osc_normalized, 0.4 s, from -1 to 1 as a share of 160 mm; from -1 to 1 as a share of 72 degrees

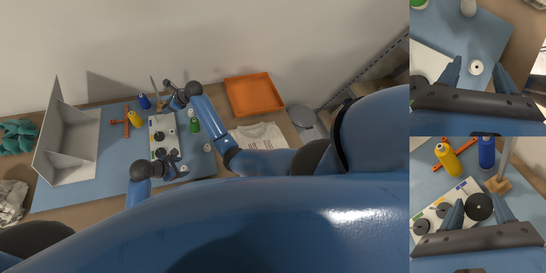R 584 49 143, 35 58 -73, 86 -52 0, 57. L 278 44 89, 13 -54 -83, -97 -23 0, 63. Base. Camera 79 0 792, 41 -12 -90, -27 -96 1

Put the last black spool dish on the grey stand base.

[0.012, 0.190, -0.054, 0.000, 0.000, 0.000, -0.10, 0.000, 0.000, 0.000, 0.000, 0.000, 0.000, -0.35, 0.000, 0.000, 0.000]
